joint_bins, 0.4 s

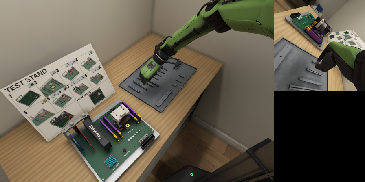R joints -50 58 50 39 37, 110 -630 88, 8 -22 -97, 96 28 2, 2, tips 15 34 124, 16 58 125, 7 44 67, -10 42 59. Torso joints 919. Base. Camera 390 -117 730, -25 -57 -78, -91 41 0

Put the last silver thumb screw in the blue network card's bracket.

158 129 132 108 118 0 128 128 128 128 128 128 128 128 128 128 128 128 128 128 128 128
